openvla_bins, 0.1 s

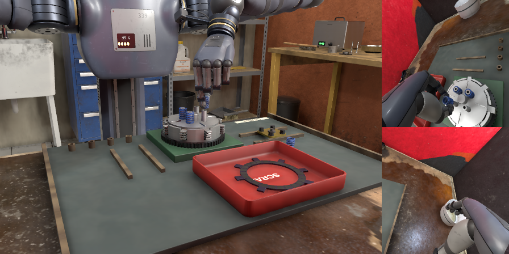R -341 -190 470, -2 95 31, 1 31 -95, 96, tips 15 -12 123, 21 106 124, 4 106 125, -13 107 122, -28 104 102. L 29 -56 678, -2 96 29, 31 -27 91, 6, tips 15 -31 124, 16 -59 126, 7 -45 63, -10 -43 56, -22 -42 51. Camera 268, 2 -95 -31

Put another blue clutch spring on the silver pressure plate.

128 128 128 128 128 128 255 128 128 128 128 128 128 128 128 128 128 128 128 128 128 128 128 129 128 127 128 128 0 128 128 128 128 128 128 128 128 128 128 128 128 128 128 128
